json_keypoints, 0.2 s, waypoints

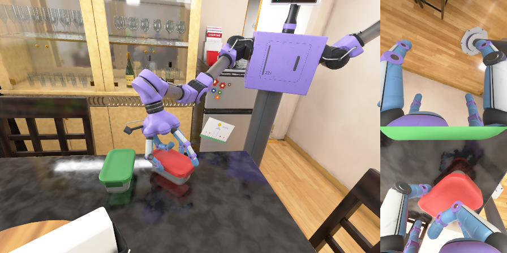R 713 -434 66, 14 35 -93, -92 39 1, 92, tips 0 -54 179, -26 0 113, 0 58 180, -110 0 179. L 444 406 292, 0 0 -100, 0 -100 0, 195, tips 0 110 179, 110 0 179, 0 -110 179, -110 0 179. Camera 1229 -282 494, -87 -15 -48, -21 98 7
{"right": {"points": [695.4, -475.4, 176.8, 764.0, -455.7, 65.3, 661.0, -411.7, 65.9], "thumb": [0.0, -54.0, 179.5], "index": [-25.7, 0.0, 113.0], "middle": [0.1, 57.7, 180.0], "ring": [-109.6, -0.3, 178.7]}, "left": {"points": [444.0, 405.6, 411.8, 443.9, 297.9, 291.8, 443.9, 513.3, 291.8], "thumb": [0.0, 109.8, 178.8], "index": [109.9, 0.0, 178.8], "middle": [0.0, -109.9, 178.8], "ring": [-109.9, 0.0, 178.8]}}

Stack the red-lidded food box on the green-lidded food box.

{"right": {"points": [695.2, -475.0, 176.3, 757.2, -452.6, 64.9, 667.8, -414.4, 65.3], "thumb": [0.0, -38.2, 174.6], "index": [-25.6, -0.1, 113.3], "middle": [1.0, 39.6, 176.1], "ring": [-110.0, -0.3, 178.6]}, "left": {"points": [444.0, 405.6, 411.8, 444.0, 297.9, 291.8, 444.0, 513.3, 291.8]}}
